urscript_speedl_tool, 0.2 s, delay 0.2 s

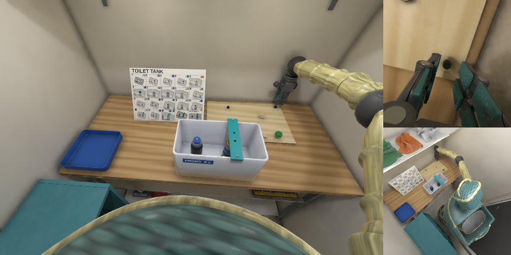R 546 633 777, 1 100 0, 11 0 99, 31. Base. Camera 702, 0 75 66, 100 0 0

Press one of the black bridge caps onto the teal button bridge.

speedl(in_tool([0.003, 0.000, 0.091, 0.00, 0.00, 0.00]), a=5)
rq_move(183)
set_base([0.000, 0.000, 0.00])
